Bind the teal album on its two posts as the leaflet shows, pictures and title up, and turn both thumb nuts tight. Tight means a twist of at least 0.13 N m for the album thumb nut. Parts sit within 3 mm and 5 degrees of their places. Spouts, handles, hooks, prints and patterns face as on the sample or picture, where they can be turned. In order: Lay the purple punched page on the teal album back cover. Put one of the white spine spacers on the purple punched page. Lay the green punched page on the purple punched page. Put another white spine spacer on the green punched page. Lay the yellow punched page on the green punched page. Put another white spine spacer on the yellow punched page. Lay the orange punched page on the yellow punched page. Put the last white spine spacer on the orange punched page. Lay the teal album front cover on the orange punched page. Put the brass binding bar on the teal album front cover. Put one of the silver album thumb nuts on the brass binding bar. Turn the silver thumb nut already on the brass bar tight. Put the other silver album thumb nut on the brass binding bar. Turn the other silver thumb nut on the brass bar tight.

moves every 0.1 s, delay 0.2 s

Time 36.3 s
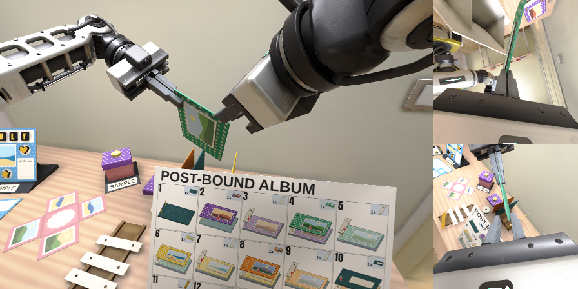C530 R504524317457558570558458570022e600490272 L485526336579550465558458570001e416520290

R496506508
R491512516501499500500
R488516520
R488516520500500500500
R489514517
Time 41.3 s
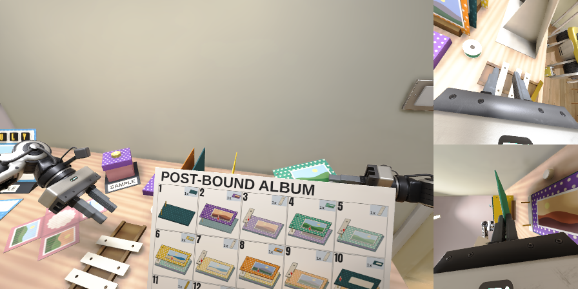C530 R588593355413517546525596512004e621551267 L432597325572567482491484402030e385556263

R511511496496501505500 L491514498505503500500
R504504498 L497506499502501500500
R501501500
hold
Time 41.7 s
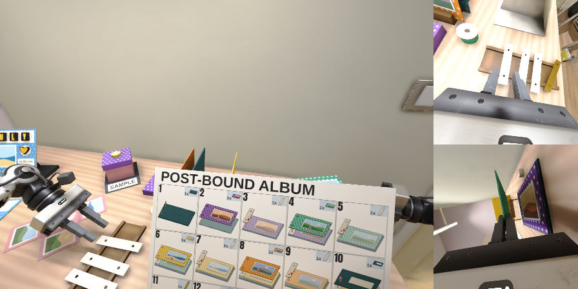C530 R597602351412510547512599500004e617559270 L425609323572568486482499402030e384559259

hold
Le499497502
Le497489503
Le497486504
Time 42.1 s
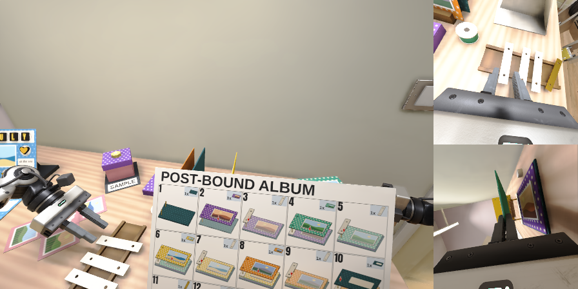C530 R597602351412510547511599500004e617559271 L425609323572568487482500402030e383559259

Le498486504
Le498485504
Le499486505
Le499486504
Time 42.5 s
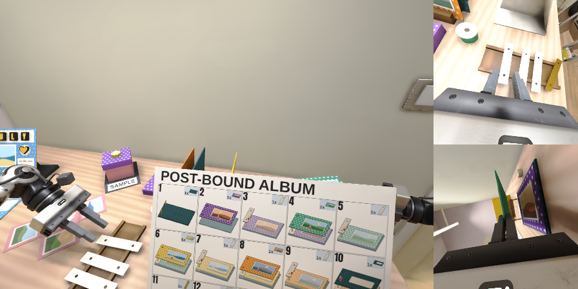C530 R597602351412510547511599500004e617559270 L425609323572568486482500402030e382554260

Re500497501 Le501485506
Le501486506
R500499500 Le502485507
Le502486507
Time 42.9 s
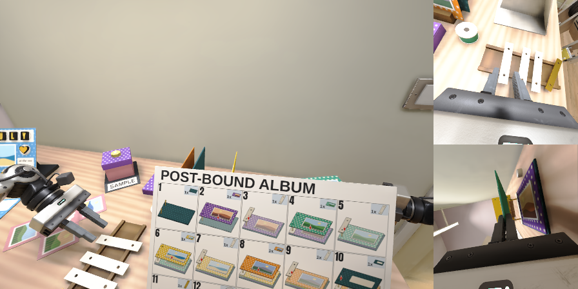C530 R597602351412510547511599500004e617558271 L425608323572568487482500402030e382547262

hold
Le501495503
hold
hold
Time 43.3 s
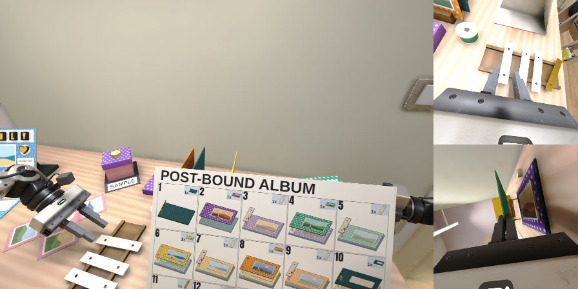C530 R597602351412510547511599500004e617558271 L425608323572568487482500402030e383542264

hold
hold
R501502500 L500509500
R501505500501500500500 L500517500500501500500
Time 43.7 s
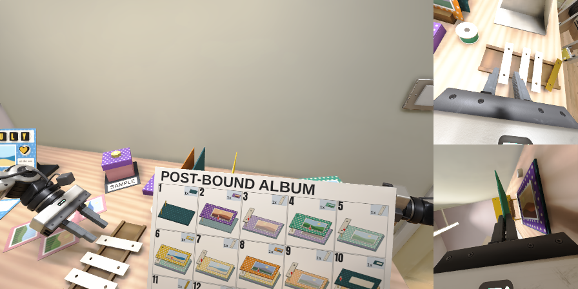C530 R597602351412510547511599500004e617558271 L425609323572568487482500402030e383541265

R500507500 L500519500
R500508500500500499500 L500515500
R500507500499500498500 L500509500
R500507501497500496500 L500503500500500500489
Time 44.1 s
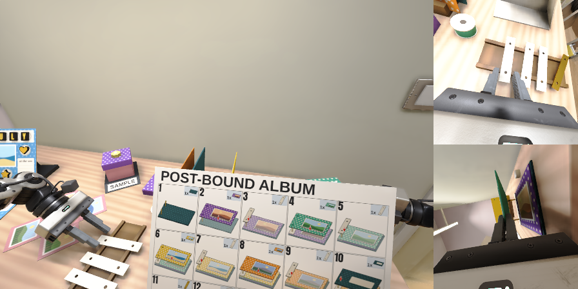C530 R597604351412510547512599501004e616560272 L425615323572568486481500402030e384544266

R499506501497500495500 L500500500
R499505501497500496500
R500502501498500498500
L500500500500500500496
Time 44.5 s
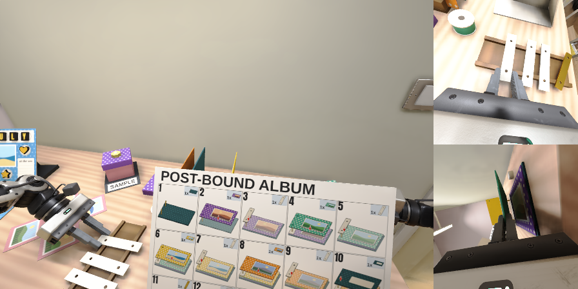C530 R597607351413517547517598497004e616560272 L425617323572568486481500402023e385546267

hold
hold
R500500499500500500540
R500500499500500500540
R500500500500500500523
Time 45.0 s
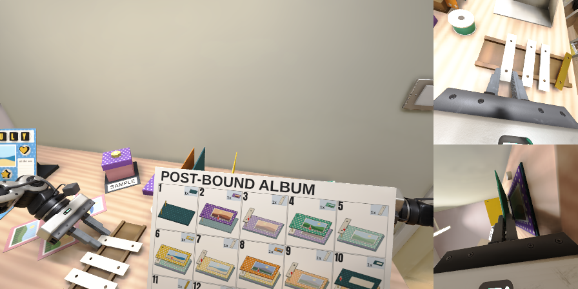C530 R597607352413518546518598496004e616559272 L425617323572568486481500402023e385546267

hold
hold
hold
R499500501498500496500 L501493500500499500500
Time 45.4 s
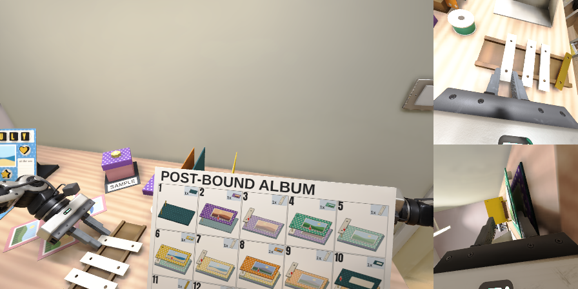C530 R597607351413518546518598496048e616559272 L425617323572568486481500402023e385546267

R498501502495500489500 L503480502
R507501502492501484500 L508467506500497501500
R524502502491501483500 L517459510500494503500
R524496501492501486500 L523454514501492504500
